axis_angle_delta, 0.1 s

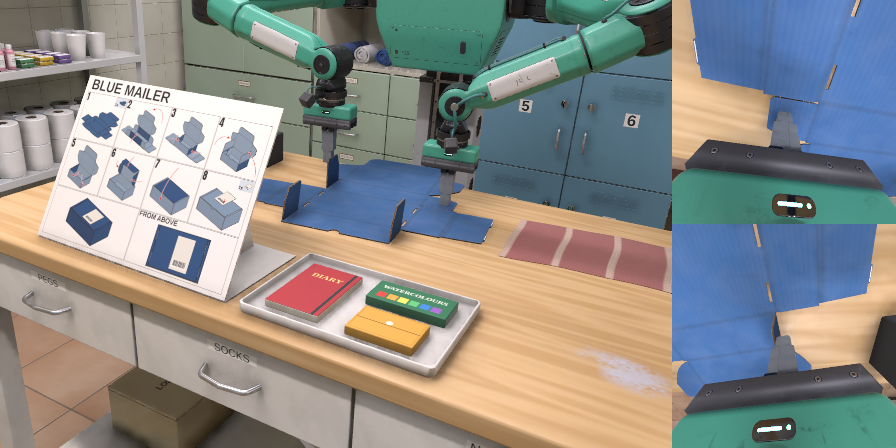R 476 -129 67, -1 0 -100, 3 -100 0, 0. L 469 145 15, 0 0 -100, 2 -100 0, 0. Base. Camera 1708 418 468, -85 -36 -39, -41 91 4

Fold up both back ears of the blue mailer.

right position: 0.0 2.8 -0.9; rotation: 0.97 0.23 0.11 0.2
left position: 0.1 0.2 -0.7; rotation: 0.83 0.56 -0.02 0.3
base: 0.0 0.0 0.0
